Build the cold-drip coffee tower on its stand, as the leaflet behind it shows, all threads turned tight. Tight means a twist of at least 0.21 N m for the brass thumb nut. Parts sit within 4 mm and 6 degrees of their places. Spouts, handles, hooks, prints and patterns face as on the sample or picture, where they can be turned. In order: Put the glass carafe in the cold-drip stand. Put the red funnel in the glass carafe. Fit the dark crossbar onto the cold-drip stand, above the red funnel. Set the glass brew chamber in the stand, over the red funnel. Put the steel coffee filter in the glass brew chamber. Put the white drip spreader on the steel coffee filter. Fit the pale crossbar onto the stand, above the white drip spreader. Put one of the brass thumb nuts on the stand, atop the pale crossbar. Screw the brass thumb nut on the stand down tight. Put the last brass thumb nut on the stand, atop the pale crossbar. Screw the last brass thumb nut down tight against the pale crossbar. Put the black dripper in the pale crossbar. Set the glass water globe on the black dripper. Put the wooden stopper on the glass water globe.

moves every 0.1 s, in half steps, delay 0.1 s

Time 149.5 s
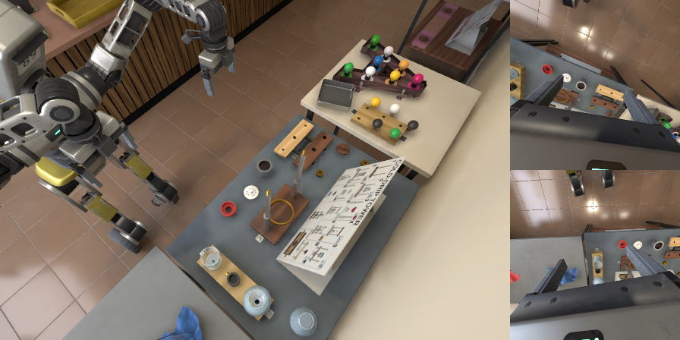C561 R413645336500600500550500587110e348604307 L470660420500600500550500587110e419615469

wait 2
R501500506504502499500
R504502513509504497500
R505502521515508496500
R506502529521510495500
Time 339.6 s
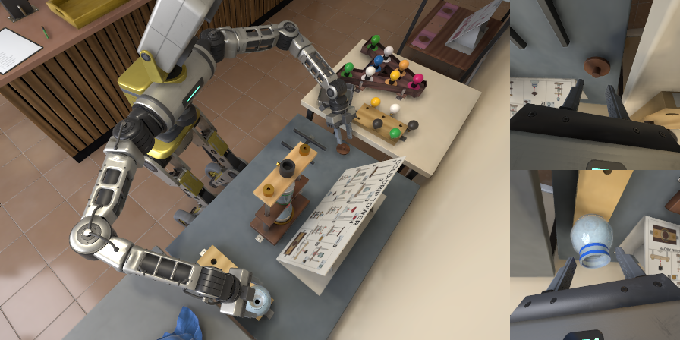C561 R497723268549587490520500598073e403661295 L588738417529582450587500550041e527674497

hold
hold
R500500500500500500460
R500500500500500500460
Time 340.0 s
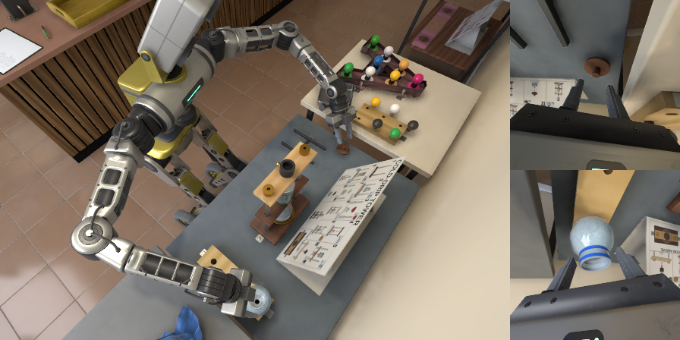C561 R497724268549587490520500598072e403661295 L588738417529582450587500550041e527674497

R500500500500500500460
R500500500500500500490
R500500500500500500490
R500500500500500500490
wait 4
R500488500
R500474500
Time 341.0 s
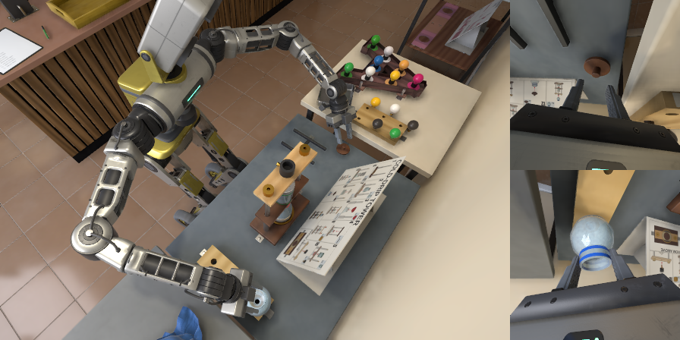C561 R497724268549587490520500598051e403661295 L588738417529582450587500550041e527674497

R500456500e491484503
R499444504e489482502
R499426516e489480502
R497414530500498500500
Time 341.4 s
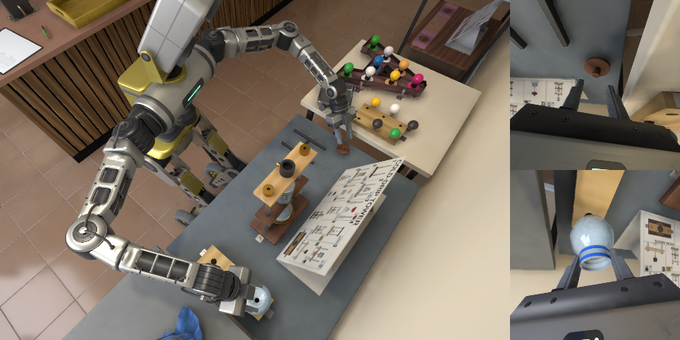C561 R497712269549587490520500598051e401658296 L588739417529582450587500550041e527674497

R496406540500496500500
R493404545500494500500
R494402550500492500500
R494402552
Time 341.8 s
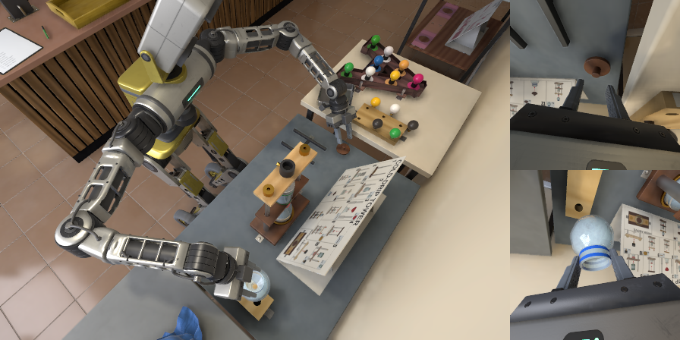C561 R496694277549587491517500599051e399655296 L588738417529582450587500550041e527674497

R498404552502494500500
R499404555500494500500e510468504
R503406555500494500500e515464504
R505406556500494500500e521462505
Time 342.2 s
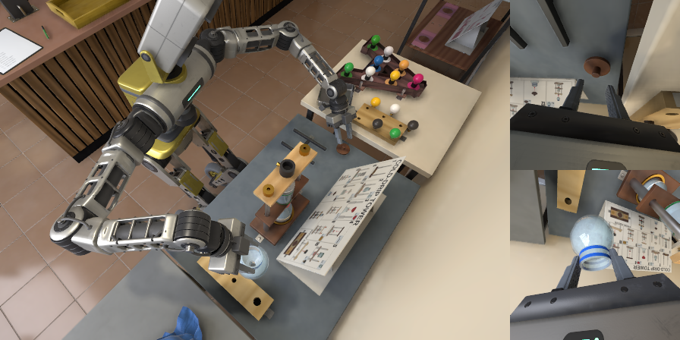C561 R495671290550587494512500599051e400648297 L588738417529582450587500550041e527674497

R511410556500494500500e529460507
R517410559500494500500e535454510
R523412560500492500500e543450513
R528414563500492500500e548448518
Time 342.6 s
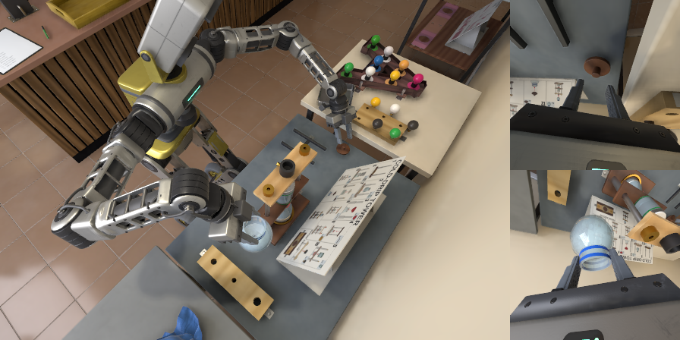C561 R497654301550587496508500600051e405641298 L588738417529582450587500550041e527674497

R534420566500492500500e551448522
R540424569500492498500e554448527
R543432574500492498500e556448531
R544440580500492500500e559454536
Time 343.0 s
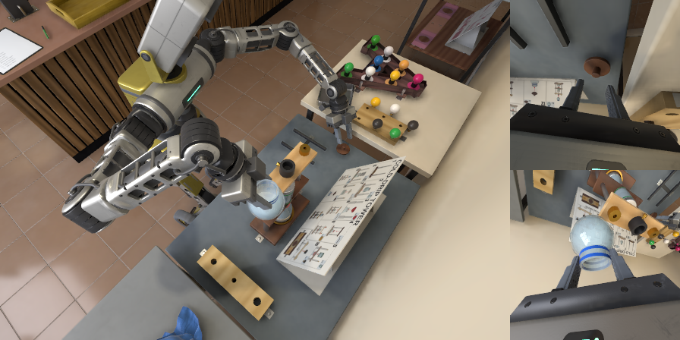C561 R505637315550587499502500600051e416630303 L588738417529582450587500550041e527674497

R545458588500490500500e555460537
R546478592500490500500e551466536
R543496588500492498500e544476531
R536508577500492498500e537488524
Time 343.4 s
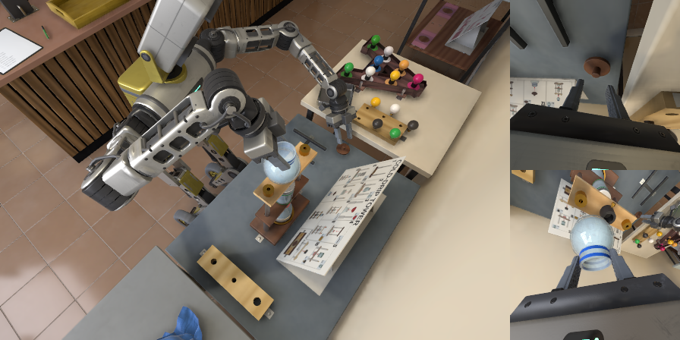C561 R516630336550587502495500600051e430620313 L588738417529582450587500550041e527674497

R524516552500494500500e524496514
R514516528500496500500
R504512511
hold
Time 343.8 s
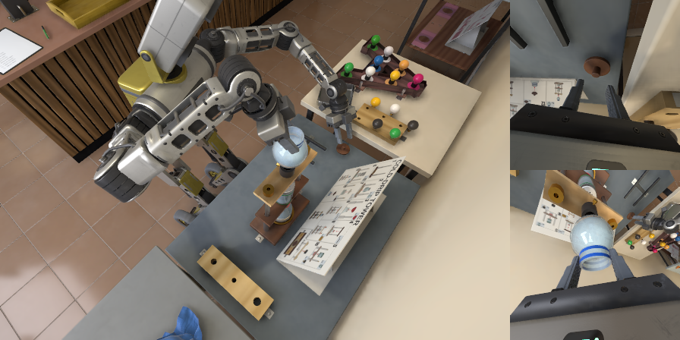C561 R519633344550587504492500600051e434619315 L588738417529582450587500550041e527674497

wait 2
R500502498
R500506498
R500508498
R498510500
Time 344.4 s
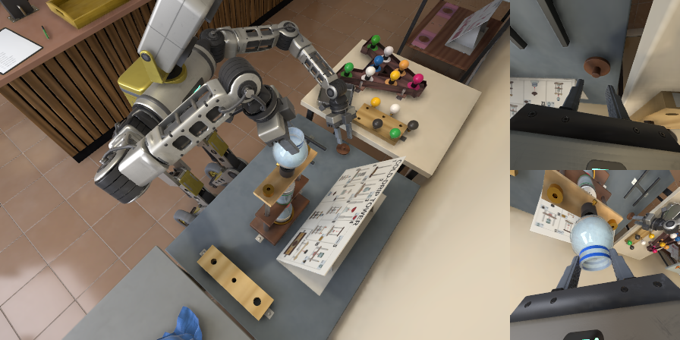C561 R519634344550587504492500600051e434620314 L588738417529582450587500550041e527674497

R498510500
R500510500
R500512500
R500512500
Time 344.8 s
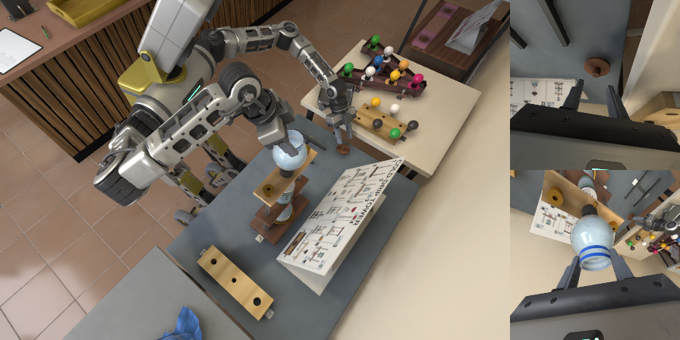C561 R519636344550587504492500600051e433621313 L588738417529582450587500550041e527674497

R500512500
R500510500
R500514500
R502520500
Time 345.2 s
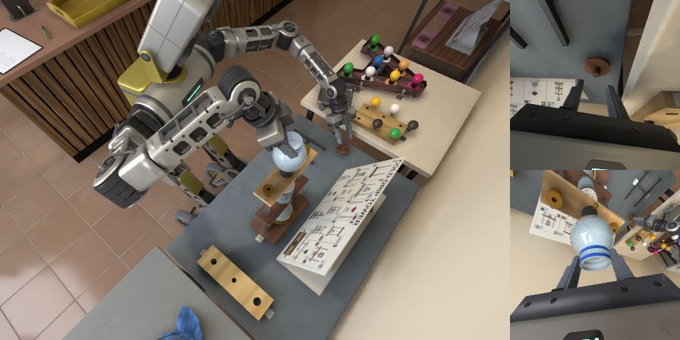C561 R519637344551586504492501600051e433622312 L588738417529582450587500550041e527674497

R502522498
R502524498
R502526498
R502526498
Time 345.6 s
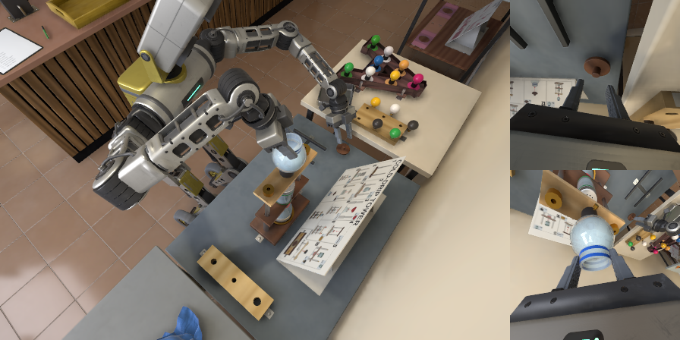C561 R519639344551586504492500600051e433622312 L588738417529582450587500550041e527674497

R502526498
R502528498
R502528498
R502528498
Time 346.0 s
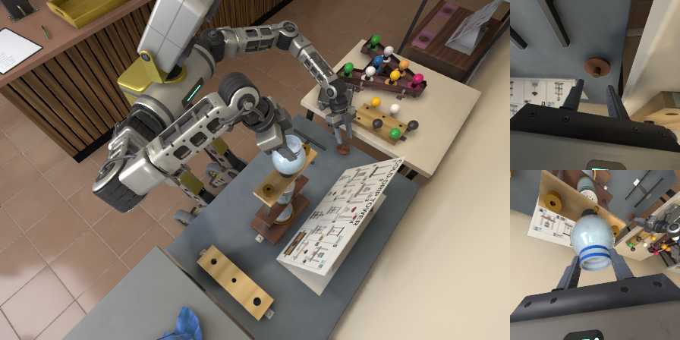C561 R519641344551586504492500600051e432623311 L588738417529582450587500550041e527674497

R502528498
hold
hold
R504516499
R504504499501500504515
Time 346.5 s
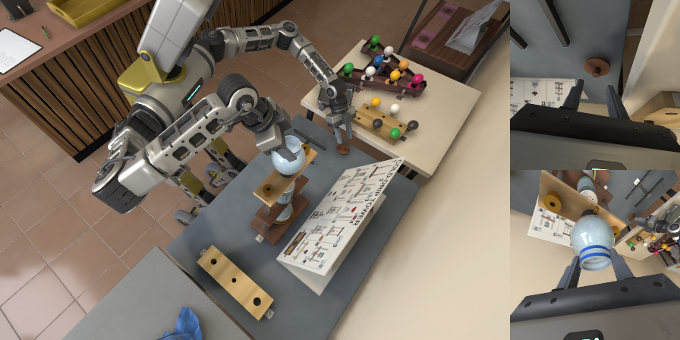C561 R519641344552585504492501600051e432624311 L588738417529582450587500550041e527674497

R502502498
R500496500
hold
R500498500 L500500500500500500497
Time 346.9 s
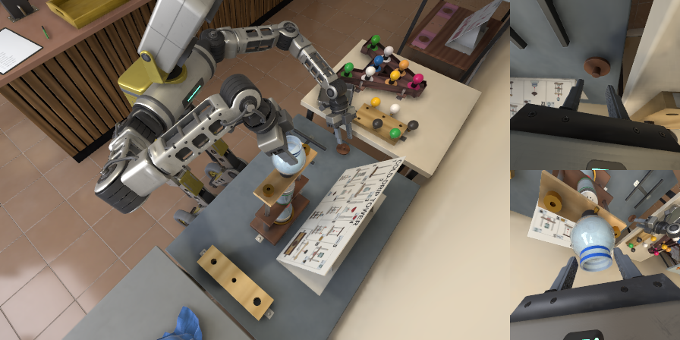C561 R519641344550586504492500600066e433624311 L588738417529582450587500550041e527674497

R494490499e493490503 L500506498
R486478498 L501512496
R473462494 L503520494
R460452484 L505528493
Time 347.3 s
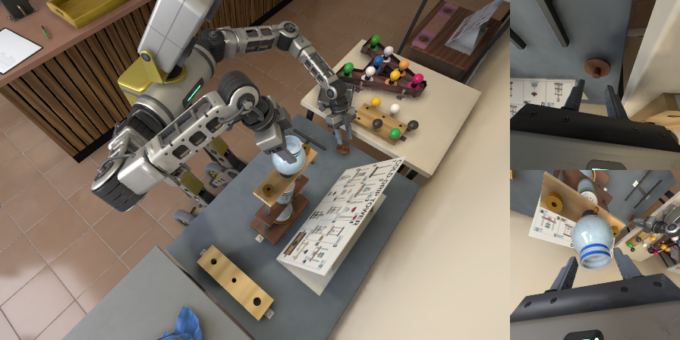C561 R518639344550586504492500600066e432622311 L588739417528582450587500550038e527674497

R443466461 L506532491
R430488440 L504532490500500500497
R424514429e427534464 L503524492
R423528433e422542465 L501516494500500500462
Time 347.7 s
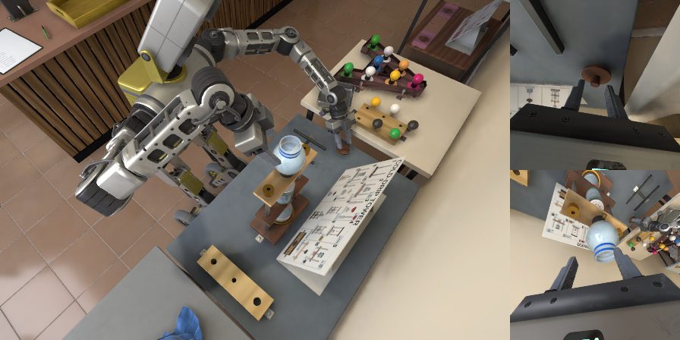C561 R504633334551586504492500600066e419625306 L589746415528582450587500550035e528678492

R425536436e426548470
R429540434500500502500e429552475
R437538437
R448532445
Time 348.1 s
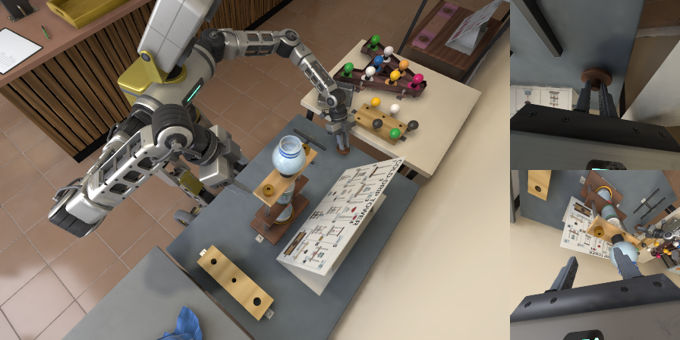C561 R489640320550586504492500600066e403636300 L589747414529582450587500550015e528678492

R466524460
R481518477
R493510491
hold
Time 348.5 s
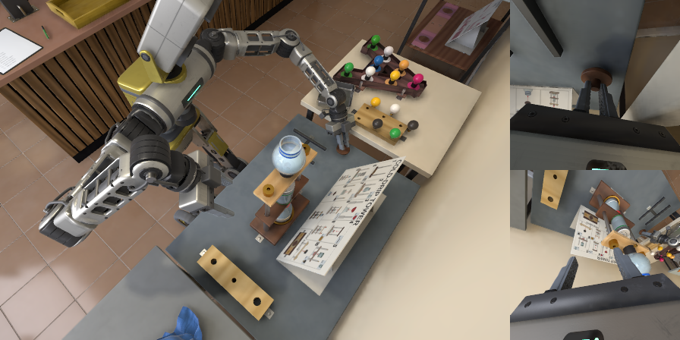C561 R482645312550586504492500600066e398641299 L589747414528582450587500550015e528678492

hold
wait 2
L502490502
L500474500
L497444493
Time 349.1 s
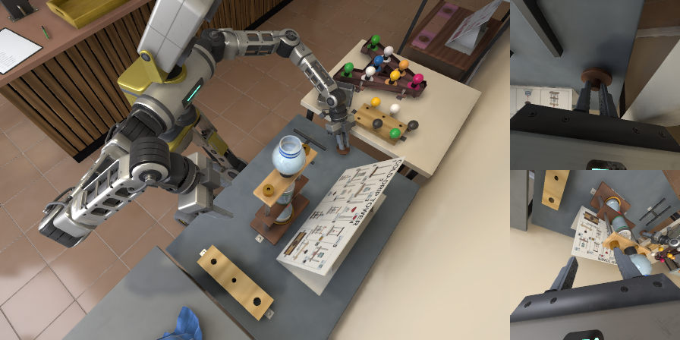C561 R482645312550587504492500600066e398641299 L589746415528582450587500550015e528677493

L488424484
L478410470500502500500
L468408459e506456499
L462412447500502500500e508458489
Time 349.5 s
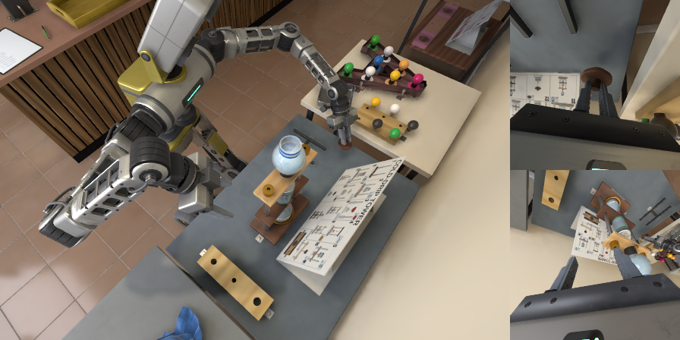C561 R482645312550587504492500600066e398641299 L586730410528582450587500549015e529670494

L455418440500504500500e509460481
L453418440
L452418442
L454414446
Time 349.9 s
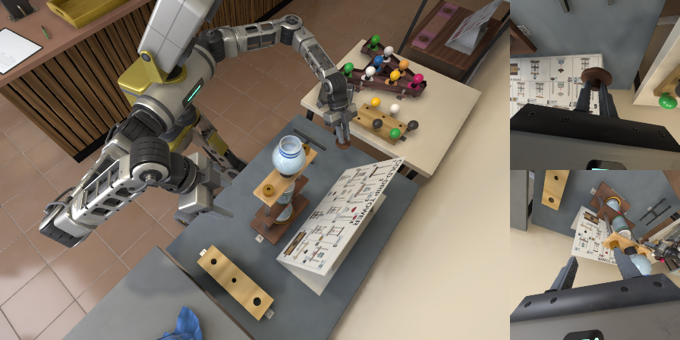C561 R482645312550587504492500600066e398642299 L578714399528582450588500548015e530663491

L454412448500502500500
L455410452500504500500
L457410455500504502500e501450468
L457408455500504502500e500450464
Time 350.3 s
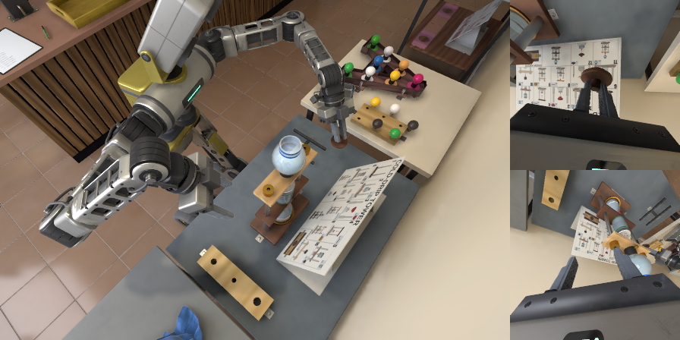C561 R482645312550587504492500600066e398642299 L568695388527582449589500546015e531656485

L457406455500506500500e498454459
L458408457e494454459
L458408459500504500500
L458406459500504500500
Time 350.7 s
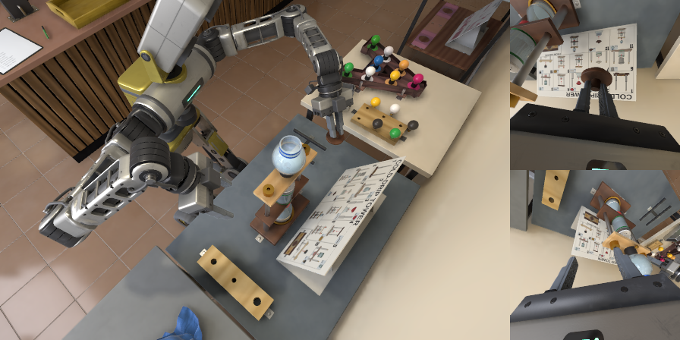C561 R482645312550587504492500600066e398642299 L558673378525582448590500543015e530643474

L456406459500504500500
L456406459500504500500
L456406459498504500500
L454408456498504500500e470446447
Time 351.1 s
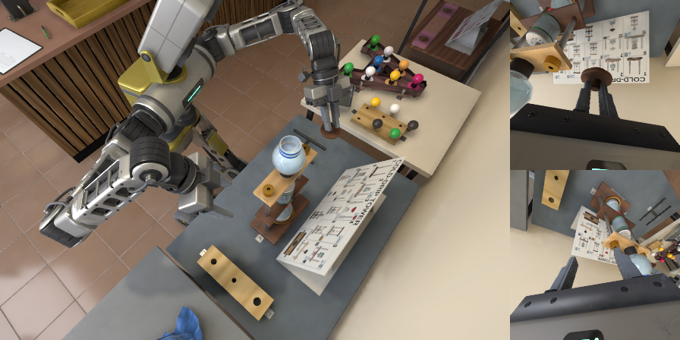C561 R482645312550587504492500600066e398642299 L549653369523582448591500541015e527633463

L453412454500504500500e464444444
L449414453500504500500
L445418451500504500500
L440428446500504498500
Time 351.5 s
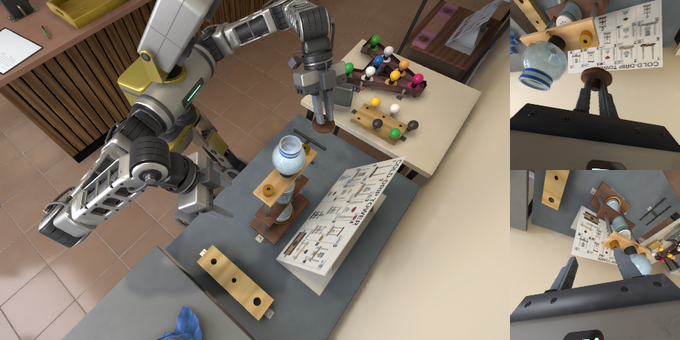C561 R482645312550587504492500600066e398641299 L538634359521582447593500538015e518622450

L432442441
L430472440498504500500
L434496445498504500500
L455514463500504500500
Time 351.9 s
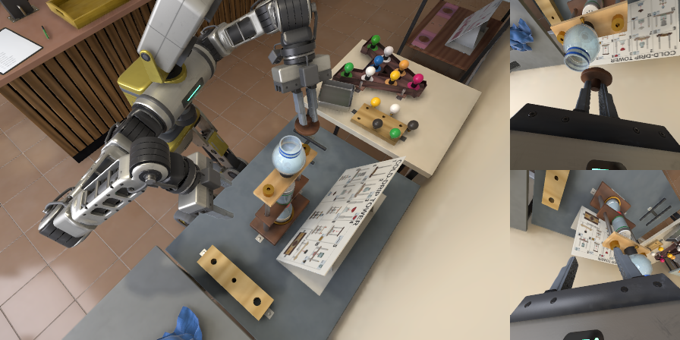C561 R482645312550587504492500600066e398641299 L525625348520582447593500535015e510617439

L475516478e491500491
L491512493e498500500
R500500500 Le500500502
L500500500
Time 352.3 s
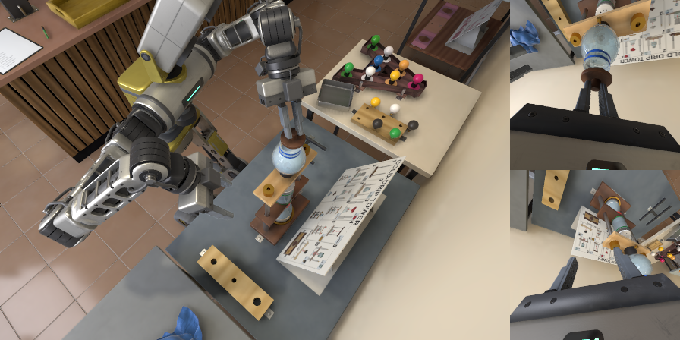C561 R482645312550587504492500600066e398641299 L519627343520582446594500534015e507617435

hold
L500502500
L498506500
L498512500
L498514500
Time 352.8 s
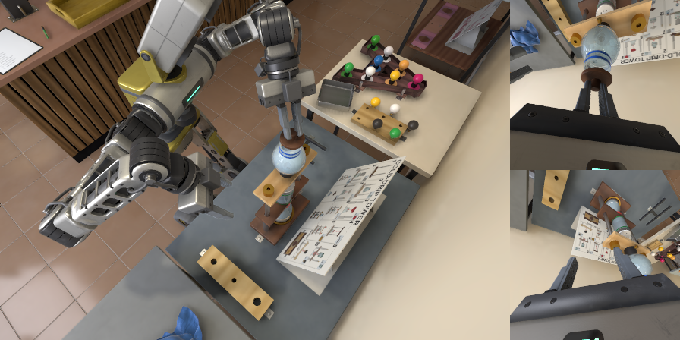C561 R482645312550587504492500600066e398641299 L518628343519582446594500534015e508618436

L500514500
L500514500
L500514500
L500514500
